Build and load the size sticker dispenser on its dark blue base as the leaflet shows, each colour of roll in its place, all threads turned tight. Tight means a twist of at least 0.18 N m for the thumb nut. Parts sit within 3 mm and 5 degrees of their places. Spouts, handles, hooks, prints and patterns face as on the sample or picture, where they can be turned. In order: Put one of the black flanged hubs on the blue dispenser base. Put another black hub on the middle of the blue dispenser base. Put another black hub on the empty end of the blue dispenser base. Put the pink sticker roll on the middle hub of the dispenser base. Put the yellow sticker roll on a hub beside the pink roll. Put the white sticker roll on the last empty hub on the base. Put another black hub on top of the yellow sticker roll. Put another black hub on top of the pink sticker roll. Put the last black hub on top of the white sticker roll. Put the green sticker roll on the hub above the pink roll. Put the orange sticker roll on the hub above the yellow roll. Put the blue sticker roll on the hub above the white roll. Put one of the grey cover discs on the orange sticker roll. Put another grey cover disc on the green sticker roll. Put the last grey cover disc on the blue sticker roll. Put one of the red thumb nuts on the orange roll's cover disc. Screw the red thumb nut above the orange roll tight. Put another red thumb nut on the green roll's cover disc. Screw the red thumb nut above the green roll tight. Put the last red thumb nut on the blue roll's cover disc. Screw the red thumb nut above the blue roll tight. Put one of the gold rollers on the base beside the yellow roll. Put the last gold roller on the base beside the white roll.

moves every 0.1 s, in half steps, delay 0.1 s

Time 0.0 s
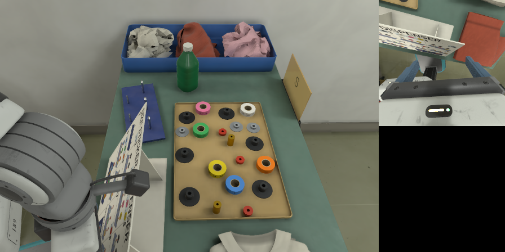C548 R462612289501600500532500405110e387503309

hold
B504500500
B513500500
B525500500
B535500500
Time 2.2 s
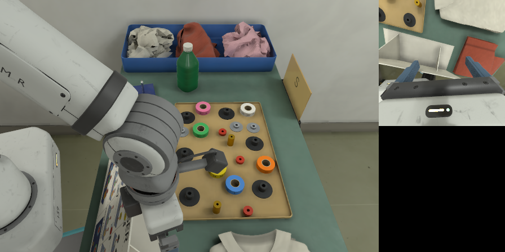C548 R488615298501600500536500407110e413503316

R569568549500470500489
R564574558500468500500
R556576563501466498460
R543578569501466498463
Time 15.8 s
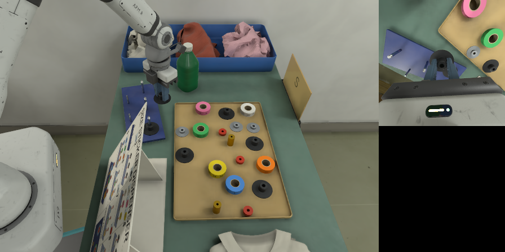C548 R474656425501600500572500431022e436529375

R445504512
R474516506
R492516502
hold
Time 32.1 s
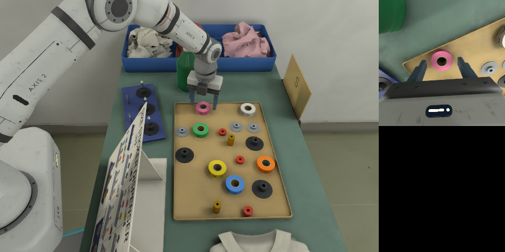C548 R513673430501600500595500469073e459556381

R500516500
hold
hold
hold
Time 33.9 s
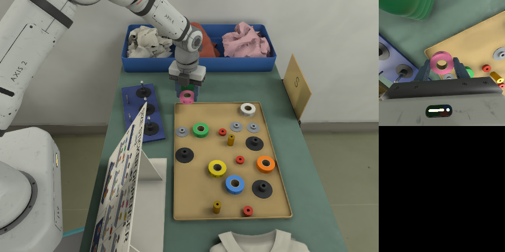C548 R496661430501600501594499467053e449542379

R386466497499504502500
R386470497499506502500
R394480496499506502500
R408492495
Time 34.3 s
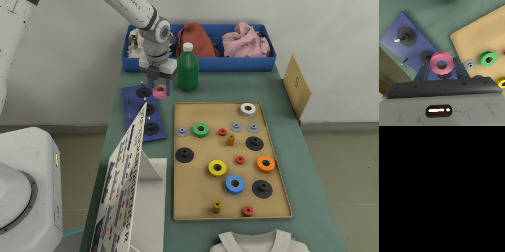C548 R473654429501600501593499463053e436530377

R439508497500502500500
R469518498
R491514499
hold
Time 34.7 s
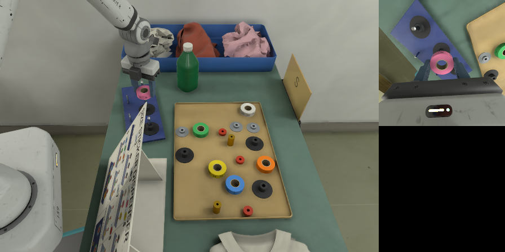C548 R462656428501600500592499462053e429527377

R500500500
hold
hold
R500508500
R499516502
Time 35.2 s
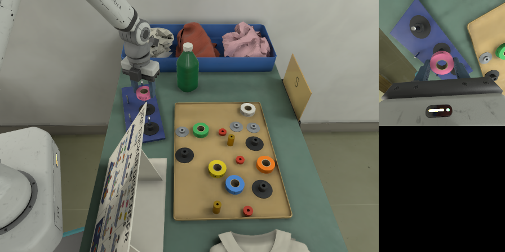C548 R462656428501600501592499462053e429527377

R499524502502500501500
R500528500
R501530498
R500532500
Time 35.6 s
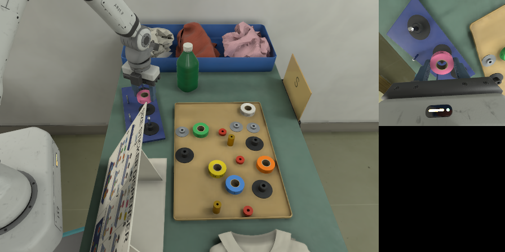C548 R462661428500600501592500462053e431529379

R499532502
R500530500
R500528500
R500524500
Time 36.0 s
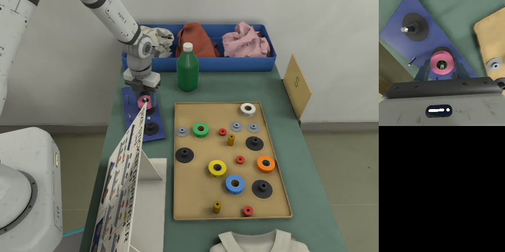C548 R462668428500600501592500462053e433533382

R500524500
R500522500
R500516500
R498512499
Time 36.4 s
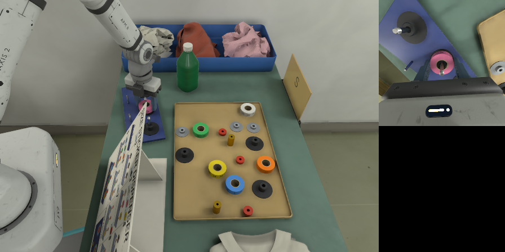C548 R462673428500600501592500462053e434536385

hold
hold
R500502500500500500515
hold
hold
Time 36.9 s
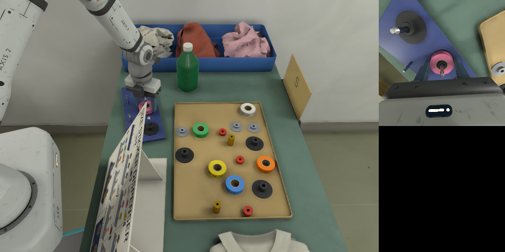C548 R462674428500600501592500462053e435537385

hold
hold
R500486500
R500470500
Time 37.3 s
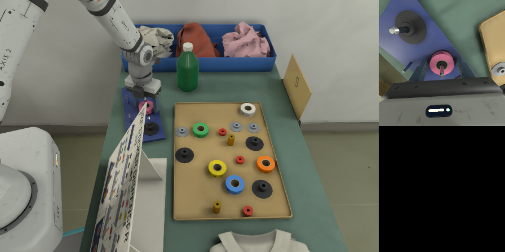C548 R462674428500600501592500462068e435537385

R500442500
R502420497
R518416489500498500500
R536432477500496500500
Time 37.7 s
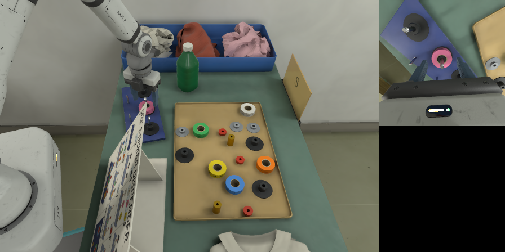C548 R462664428501600501592500462068e432531381

R564464461499494502500
R586490448499494502504
R599508437498494499500
R600514431498492499505
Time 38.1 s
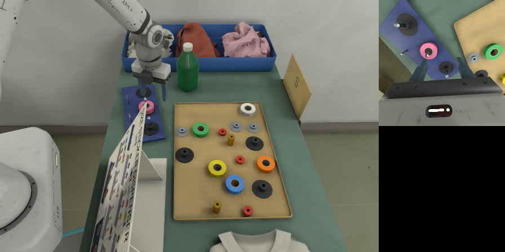C548 R473655421500600501594501465068e435527373

R594516425498492499500
R593516420500492500500
R587516414501492498500
R582516411501492498500
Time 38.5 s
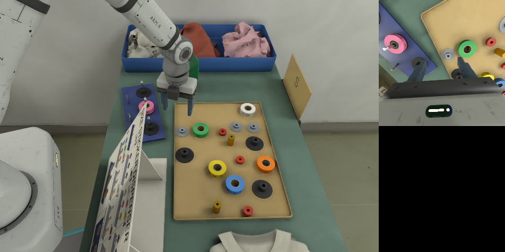C548 R493658406500600501596500470073e446530366

R577514408498492499500
R572514403498492499500
R565516399498494499500
R558518395500494500500
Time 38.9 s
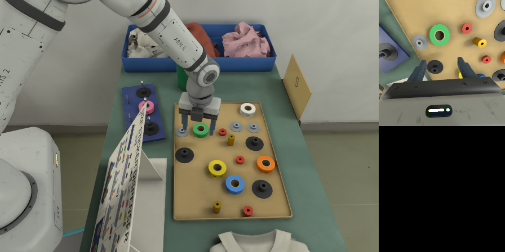C548 R509661388500600501597500476073e456532357

R552524403500494500500
R545534415498494499500
R528538444
R513532473
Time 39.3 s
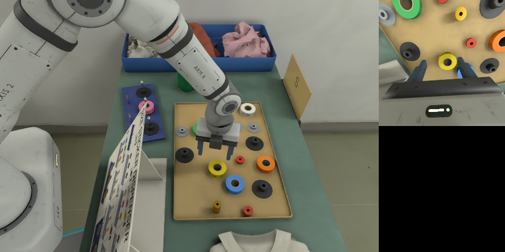C548 R520666368500600501598500480073e464536347

R504520493
hold
hold
hold
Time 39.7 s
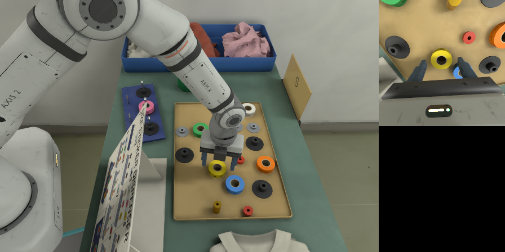C548 R522671365500600500598500481073e468539346

hold
R498510499
R497520501500500500489
R497528501
R499524502
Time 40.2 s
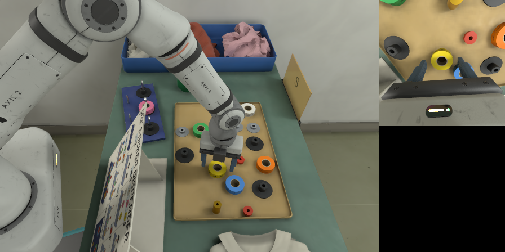C548 R521673365500600500598500480073e468540346

R500516500
hold
hold
R500498500501500498487
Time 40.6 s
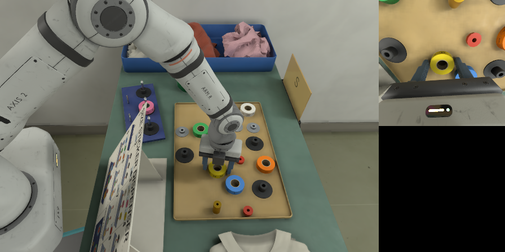C548 R521676365500600500598499480062e470542347

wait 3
R500500500500500500495
hold
hold
R500488500
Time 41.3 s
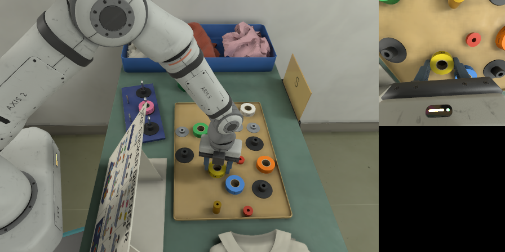C548 R521676365501600500598499480053e470542347

R498472503
R490450522500506500500
R477438544499510502500
R465438572500514500500
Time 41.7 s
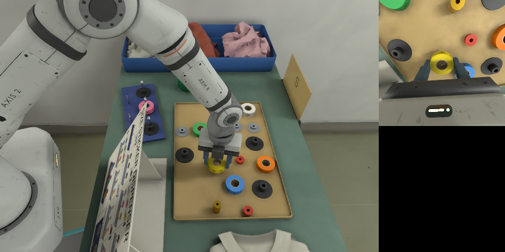C548 R520669368501600500598499478053e467539347

R456448588502518501500
R450458598502520501500
R447464599499520502500
R441464598500522500500
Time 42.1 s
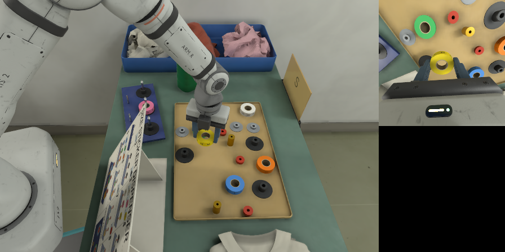C548 R513660383501600501595499468053e458532354

R433464591502522501500
R423464580502522501500
R413464570502522501500
R404464550500522500500
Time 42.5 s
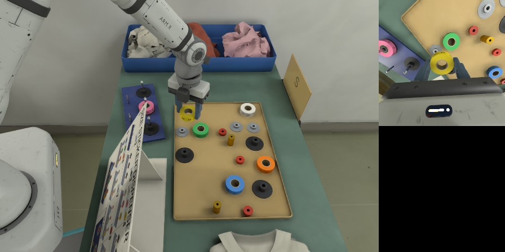C548 R497652403501600500588500452053e448528362

R395466529500522500500
R394476503500520500500
R399492487502518501500
R422522483501514503500
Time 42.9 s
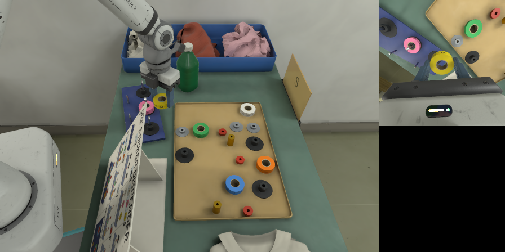C548 R479647408501600500581499441053e434520363

R448546486501512503500
R476552493
R492540498
R498520499
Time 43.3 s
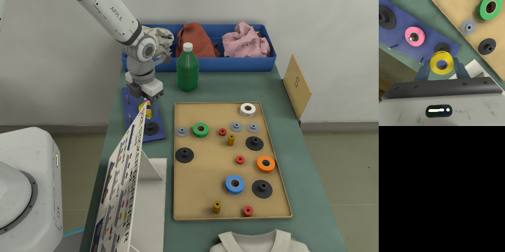C548 R467654405500600501575500434053e431520364

hold
hold
hold
R500508500498500499500
R503516499
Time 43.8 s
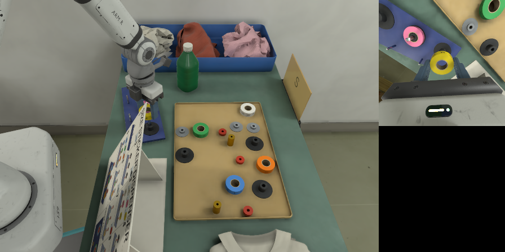C548 R467656405500600501575501434053e433521365

R502524501
R502528501
R500530500
R498532499
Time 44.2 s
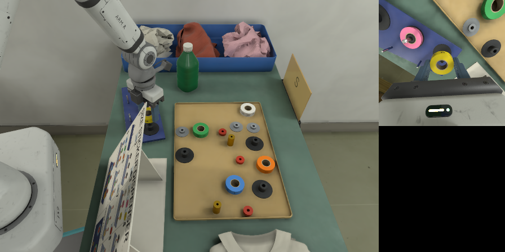C548 R467661405501600500575500434053e435524368

R500532500
R500532500
R500528500
R498524499
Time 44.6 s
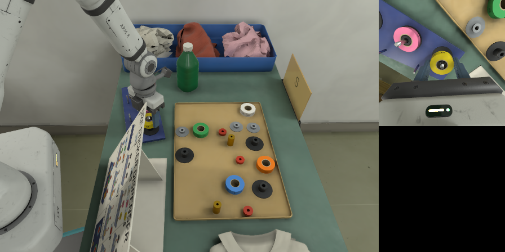C548 R467667405501600500575500434053e438528372

R500522500
R500522500
R500518500
R500510500
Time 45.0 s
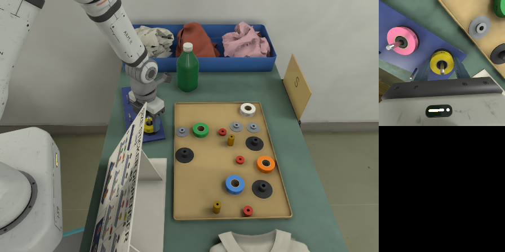C548 R467672405501600500575500434053e440531374

R500504500
hold
hold
R500500500500500500515
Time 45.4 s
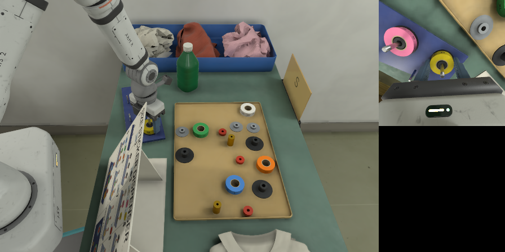C548 R467674405501600500575500434053e440532375

hold
hold
hold
hold
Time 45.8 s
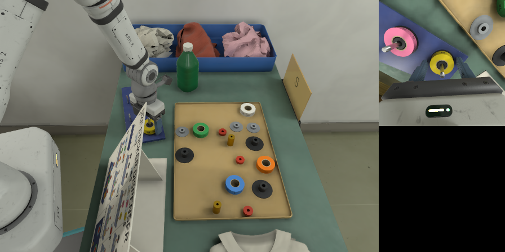C548 R467674405501600500575500434068e441532375

hold
R500494500
R500480500
R500456500
R500430500
R511420502501502498500
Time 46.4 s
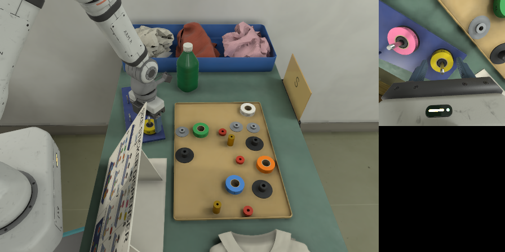C548 R467670406501600500575500434068e439529373

R531428506
R560450516501502498500
R592476525504502498500
R610498529504504498503
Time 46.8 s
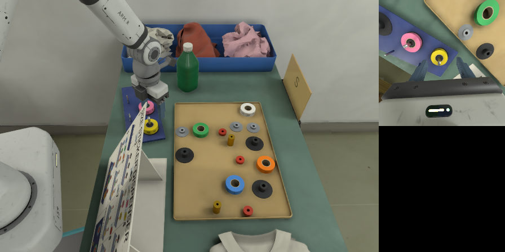C548 R473656407502600501575499434068e435523366

R618510532504504498500
R618514532505504496505
R618516532506504494500
R616516531
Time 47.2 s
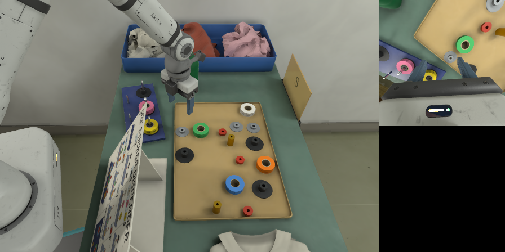C548 R496657413503600504573500432073e446531368

R618516532503504495500
R617514533504504493500
R618514532506504494500
R616516531505504496500
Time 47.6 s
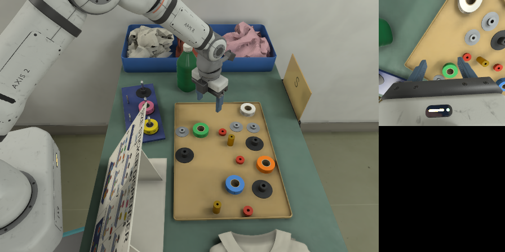C548 R520660420507600506571500430073e458544371

R616520531505504496500
R609524531
R601530529503502495500
R578534522
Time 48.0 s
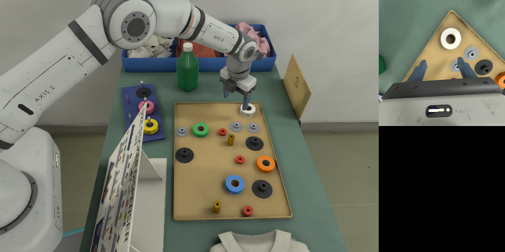C548 R543663426509599509570500428073e470563373

R546534513
R518524506
hold
hold
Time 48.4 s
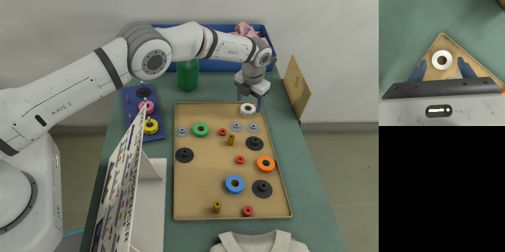C548 R554669429510599509569500428073e475580375

hold
R500500500
R500502500
R500510500
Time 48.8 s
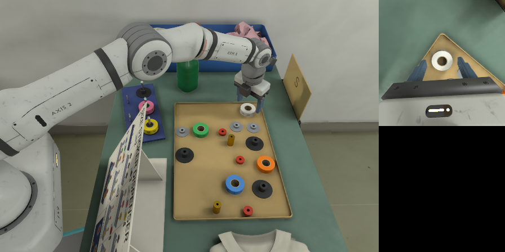C548 R554670429511599510569500428073e475580375

R500520500503500499489
R500528500
R501526498
R500516500
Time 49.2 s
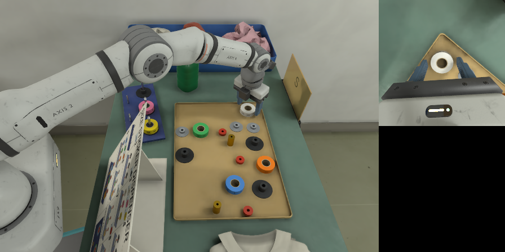C548 R554674429511599511569500428064e475582375

hold
hold
R500498500500500500487
hold
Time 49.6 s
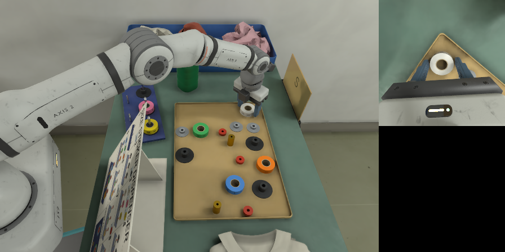C548 R554676429511599511569500428057e476583375

hold
hold
R500500500500500500495
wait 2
R498486499
R494472499
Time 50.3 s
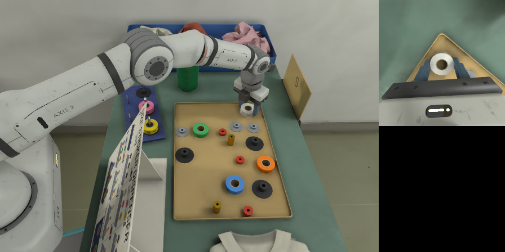C548 R554675429511599511569500428052e476584375

R472450500
R444442500
R415446499
R393460498
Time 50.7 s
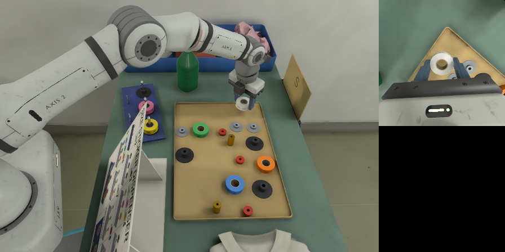C548 R547666429511599511569500428052e472572374

R382474501
R381478502
R382482508
R382480512
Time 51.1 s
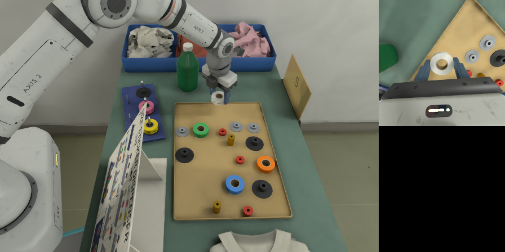C548 R524661429511599511569500428052e461551375

R382480517
R383480522
R386482529499500502500
R388482534
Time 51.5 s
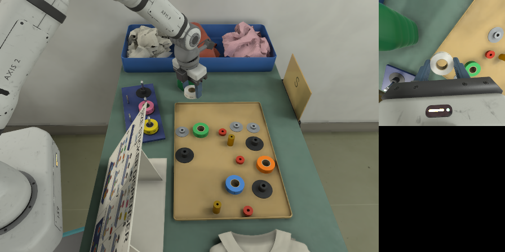C548 R503658432511599511569500428052e448538376

R387480539
R389480544
R391482548
R395484550
